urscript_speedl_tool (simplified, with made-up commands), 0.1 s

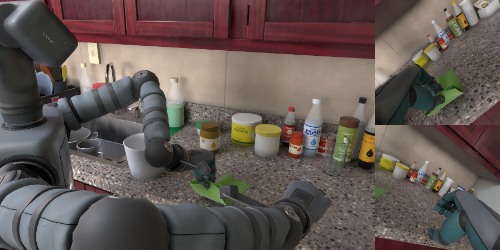R 225 393 505, 23 83 50, 58 -53 62, 40, tips 15 19 124, 21 74 125, 4 74 125, -13 75 122, -27 77 109. L 58 431 685, 25 94 25, -58 35 -73, 0, tips 15 -36 125, 22 -51 126, 4 -52 126, -13 -47 122, -27 -48 109. Camera 1448, 0 36 93, 100 0 0

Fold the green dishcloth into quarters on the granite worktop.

right: speedl(in_tool([0.000, 0.000, 0.000, 0.00, 0.00, 0.00]), a=5)
right: rq_move(148)
right: set_thumb([0.000, 0.000, 0.000])
right: set_index([0.000, 0.000, 0.000])
right: set_middle([0.000, 0.000, 0.000])
right: set_ring([0.000, 0.000, 0.000])
right: set_little([0.000, 0.000, 0.000])
left: speedl(in_tool([-0.006, -0.101, 0.006, -0.44, -0.06, -0.07]), a=5)
left: rq_move(254)
left: set_thumb([0.000, 0.000, 0.000])
left: set_index([0.000, 0.000, 0.000])
left: set_middle([0.000, 0.000, 0.000])
left: set_ring([0.000, 0.000, 0.000])
left: set_little([0.000, 0.000, 0.000])
